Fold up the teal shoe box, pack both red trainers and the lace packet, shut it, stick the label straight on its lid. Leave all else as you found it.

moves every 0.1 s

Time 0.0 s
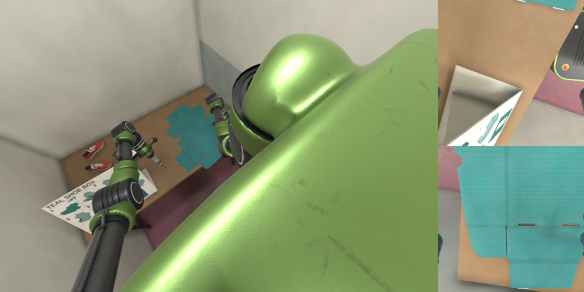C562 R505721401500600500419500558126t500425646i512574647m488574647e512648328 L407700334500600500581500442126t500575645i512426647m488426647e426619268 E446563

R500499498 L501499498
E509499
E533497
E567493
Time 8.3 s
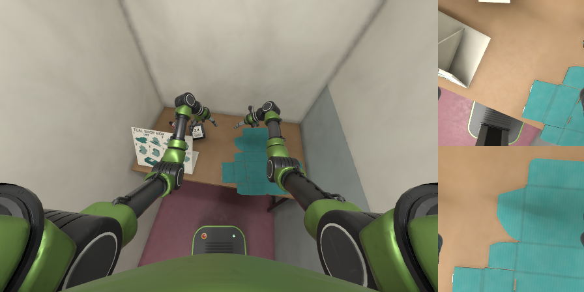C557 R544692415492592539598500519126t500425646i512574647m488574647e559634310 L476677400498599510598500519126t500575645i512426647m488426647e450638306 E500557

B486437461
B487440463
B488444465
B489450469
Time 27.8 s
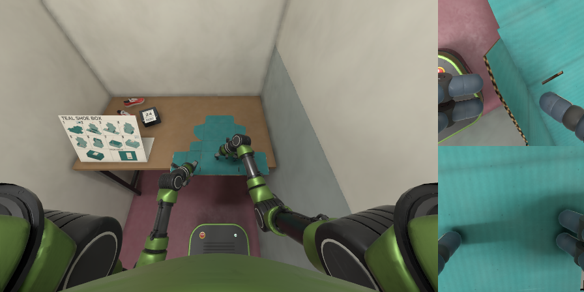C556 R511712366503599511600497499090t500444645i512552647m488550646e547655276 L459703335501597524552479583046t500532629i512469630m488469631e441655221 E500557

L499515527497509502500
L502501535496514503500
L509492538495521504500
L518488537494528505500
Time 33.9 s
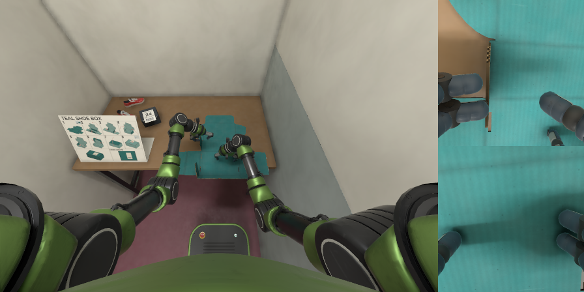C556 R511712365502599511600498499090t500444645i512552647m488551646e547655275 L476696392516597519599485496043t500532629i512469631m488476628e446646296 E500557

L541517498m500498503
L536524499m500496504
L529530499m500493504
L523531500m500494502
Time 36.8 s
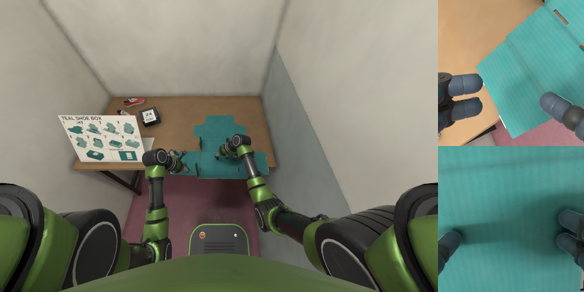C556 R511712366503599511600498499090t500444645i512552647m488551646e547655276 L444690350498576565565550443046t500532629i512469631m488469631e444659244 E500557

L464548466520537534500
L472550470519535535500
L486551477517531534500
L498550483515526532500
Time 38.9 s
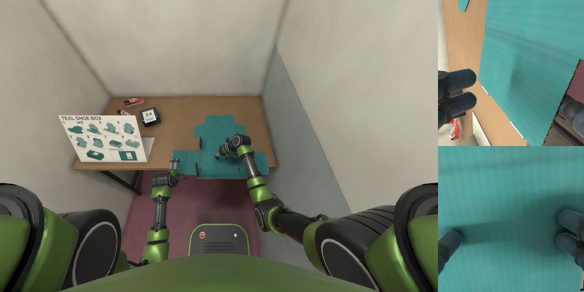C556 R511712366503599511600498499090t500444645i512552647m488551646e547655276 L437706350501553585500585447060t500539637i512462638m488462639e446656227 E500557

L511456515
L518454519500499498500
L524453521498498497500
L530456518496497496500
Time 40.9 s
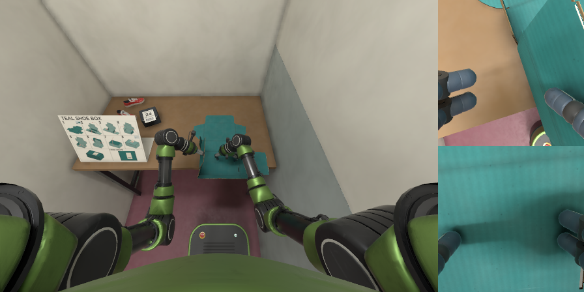C556 R511711365503599510600497499090t500444645i512552647m488552647e547655275 L462679363505589545592513463060t500539638i512462639m488462639e444658264 E500557

R501471499t500502500i500501500m500501500 L482470500486479493500t500501500
R501467499 L486466500485479495500
R500468499m500501500 L490467501485480497500
R500476499 L493475501489485498500
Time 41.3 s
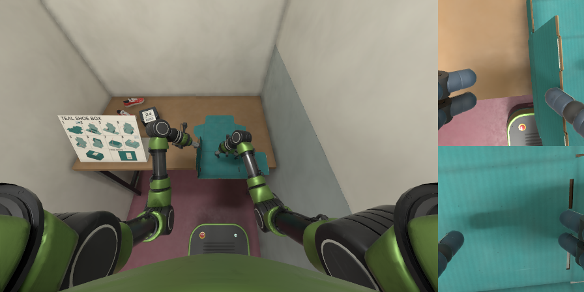C556 R511702364505599510600495499089t500446645i512552647m488552647e547655275 L457670363503595532599503484060t500539637i512462639m488462639e442656272 E500557

hold
hold
hold
hold
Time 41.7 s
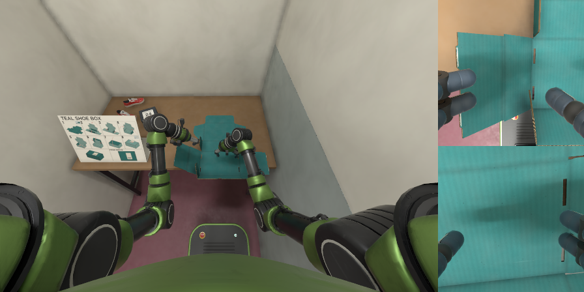C556 R511699364505599510600495499089t500446645i512552647m488553647e547655275 L456667363501596526600501491060t500540637i512462639m488462639e442655275 E500557

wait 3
R501500500
L501499498
R501500500
hold
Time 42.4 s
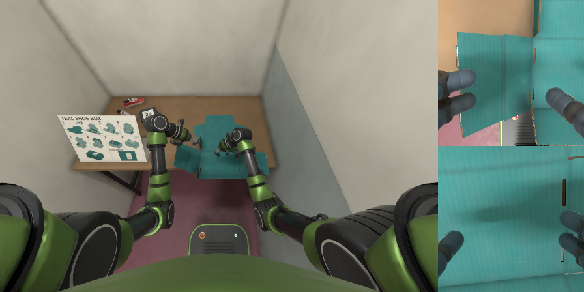C556 R511699364505599510600495499089t500446645i512552647m488553647e547655275 L456667363501596526600501491060t500540637i512462639m488462639e442655275 E500557

hold
hold
R516488496501505502500t500509500i500493500m500492500 L523501501496499500500t500507508i500496507m500496507
R531476492502510504500t500512495i500489496m500488495 L545502502492497500500t500514508i500489507m500489507
R544466488503515505500t500512493i500489495m500488494 L565503504488495500500
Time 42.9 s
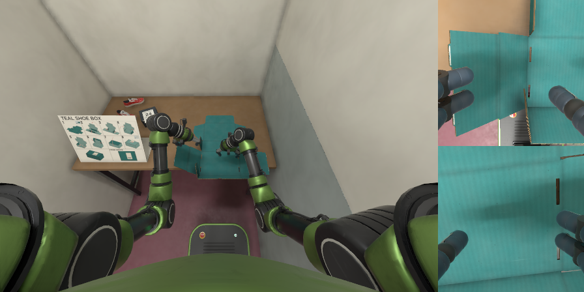C556 R515697364504599511600496496076t500453645i512547646m488546646e549655274 L461667364501597523600501492072t500546643i512457644m488457644e444655276 E500557

R549463485503518506500t500513485i500487487m500487486 L572505504487495500500t500508502i500490503m500490503
R549468477504523506500t500508494i500494496m500495497 L569517504487495500500
R546477466504528507500t500510498i500492498m500493498 L561532504489496500500
R536494452504533507500t500503495i500497493m500496494 L544551503491497501500m500499500
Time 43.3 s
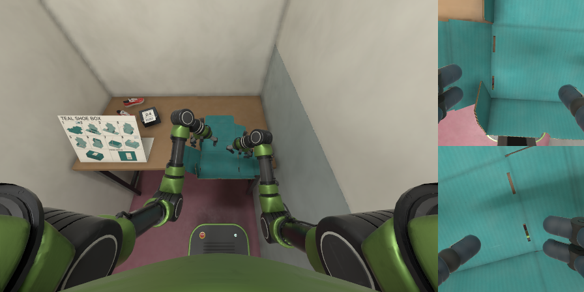C556 R527687359501599514597503477054t500465634i512536638m488535637e552658263 L479670365500599511600501497089t500554645i512447647m488447647e450652283 E500557

R526507442505536507500i500498493m500497493 L528565502493498501500
R518518435505538507500t500500495i500500493m500499494 L516574502495499502500
R515523432506540507500t500502499i500499500m500499500 L510578501496500502500
R514526431506540507500t500500499i500499499m500500499 L507574501498500502500
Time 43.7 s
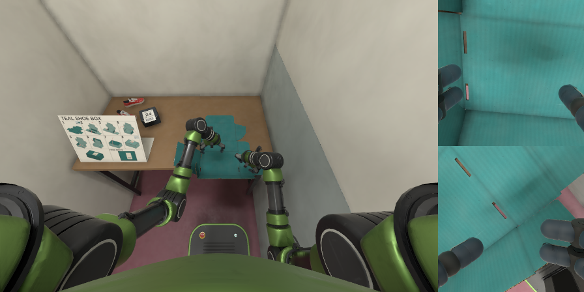C556 R536690340499598519578513439046t500468630i512532631m488531631e554658235 L490692366497600502600503499090t500554645i512447647m488447647e452652283 E500557

R513525435505538507500t500499500 L504566501498500502500
R510518452504528505500t500499500 L502553500
R506509472503516503500 L501541500
L500526499
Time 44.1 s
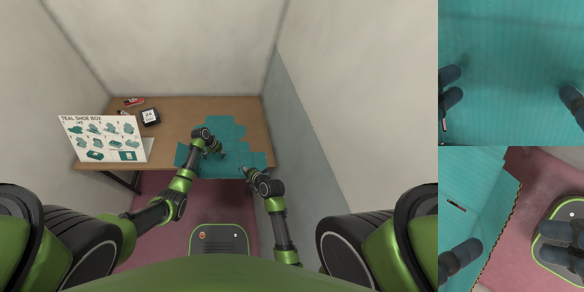C556 R540697324500597524552520417046t500468629i512531631m488531630e558651211 L491711367495600499600505499090t500554645i512447647m488447647e453652284 E500557

L499514500
L498510499
hold
hold
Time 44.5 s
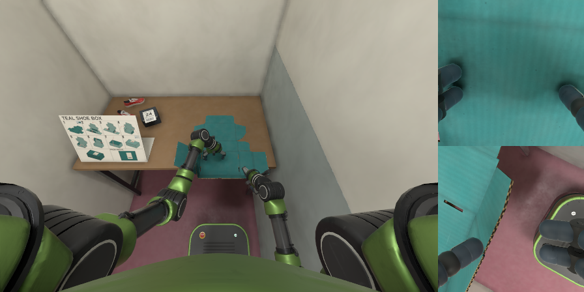C556 R540697324500597525551521416046t500468630i512531631m488531630e558651210 L491712368498600500600502499090t500554645i512447647m488447647e453652285 E500557

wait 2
Lt500501501
R500500501
R500500502
hold
Lt500501501
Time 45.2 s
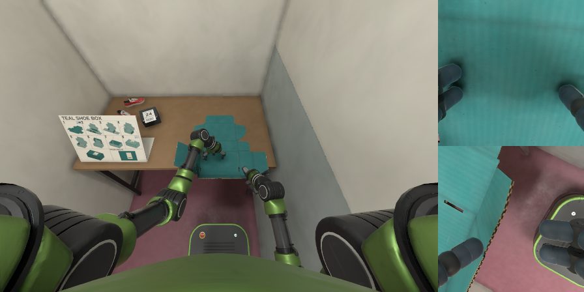C556 R540697324500597525551521416046t500468630i512531631m488531630e558651210 L491712368499600500600501498090t500554645i512447647m488447647e453652285 E500557

Li500501500
hold
hold
R500512507
R500523514
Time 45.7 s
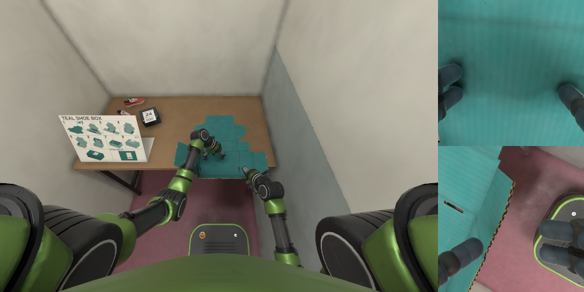C556 R540698325500597525551521416046t500468630i512531631m488531630e558651211 L491712368499600500600501498090t500554645i512447647m488447647e453652285 E500557

R500533520 Lt500501502
R501534524
R501525528499497500500
R502513532498494499500
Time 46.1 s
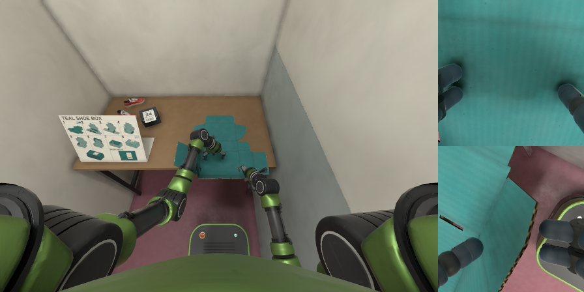C556 R540708332500597524552521417046t500468630i512531631m488531630e557654217 L491712368499600500600501498089t500554647i512447647m488447647e453652285 E500557

R500497536497489498500 Lt500502500
R497487537496484496500
R489481535494477495500
R480480531492470495500 Lt500502500
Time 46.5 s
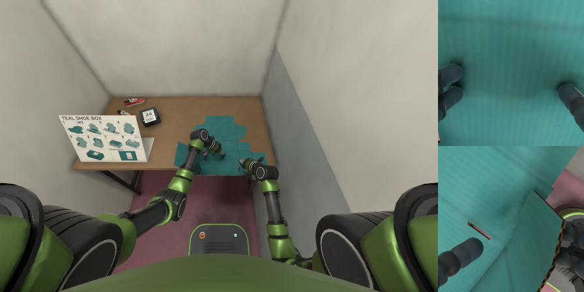C556 R539705343500598519566514426047t500468630i512532631m488531630e555657231 L491712368499600500600501498089t500554646i512447647m488447647e453652285 E500557

R471482524491464494500
R464485516491461495500i500498499 Lt500502500
R459489507491460495500i500497499
R458493499491460497500 Lt500502500i500499500
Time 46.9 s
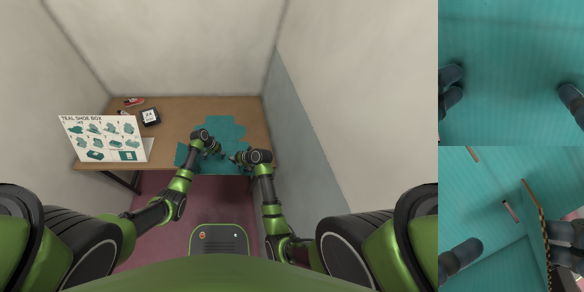C556 R528700347500599510591504458047t500468630i512531631m488533631e554659248 L491712367499600500600501498089t500554646i512447647m488447647e453652284 E500557

R458497491491461498500
R460501485492464499500i500499500m500497499 Lt500502500
R462506481493472499500i500501500m500496499
R466510479495482500500i500501500m500495499
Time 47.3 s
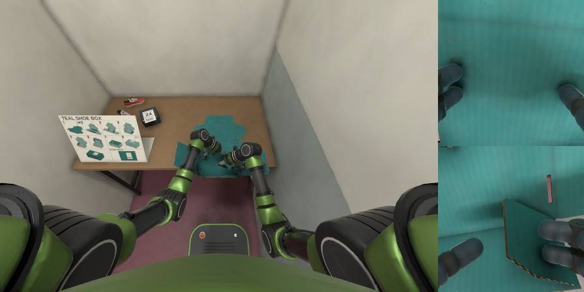C556 R516701343500600502600500493046t500468630i512530630m488533631e552659257 L491712367499600500600501498090t500554645i512447647m488447647e453652284 E500557

R473512481497490500500
R482511483m500496499
R490508489
R495503496m500498500
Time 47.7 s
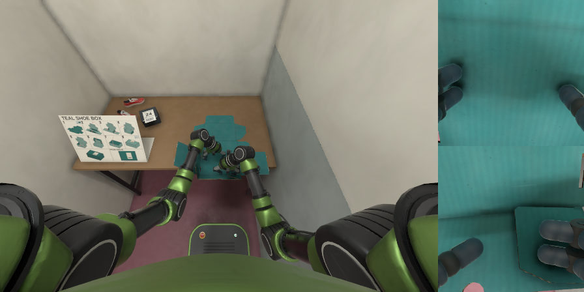C556 R510704338500600500600500500045t500468630i512531630m488529630e552659256 L491712367499600500600501498090t500554645i512447647m488447647e453652285 E500557

R499493509m500499500
R503482521
R512469528501500500500m500501500
R522461530502500500500
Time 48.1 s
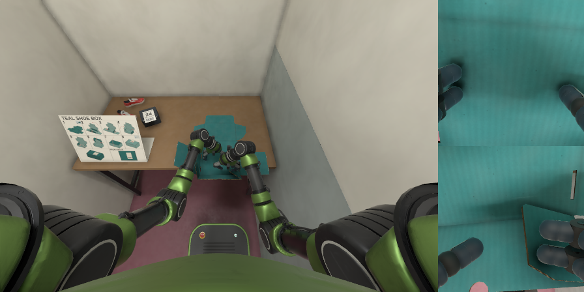C556 R511698343500600501600500500045t500468630i512531630m488529630e551658260 L491712367499600500600501498090t500554645i512447647m488447647e453652284 E500557

R535461533504500501500m500502501
R546466539505500502500
R552479548505500502500
R553491557504500503500 Lt500502501
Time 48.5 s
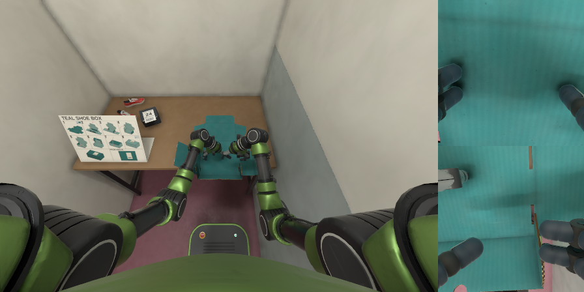C556 R524689356498600506600502500046t500468630i512531630m488530631e552657269 L491712367499600500600501498090t500554645i512447647m488447647e453652285 E500557

R550505562504500504500
R547516563504500505500
R541526560503500505500
R536535557503500505500
